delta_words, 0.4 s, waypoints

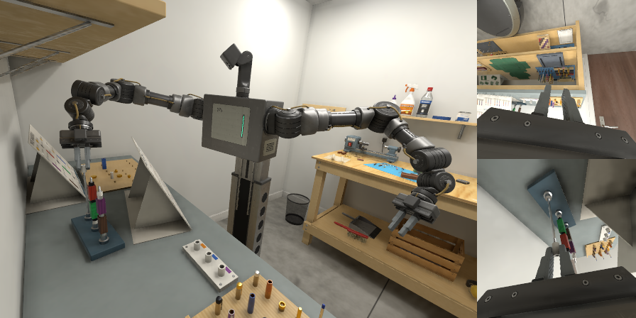R -485 262 668, 33 79 -52, 85 0 53, 12. L 557 366 612, -61 74 -28, 35 -7 -93, 22. Base. Camera 1341, 3 28 96, 100 -9 0

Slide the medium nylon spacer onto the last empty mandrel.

R down 101 close 4 L right 0 B500500500
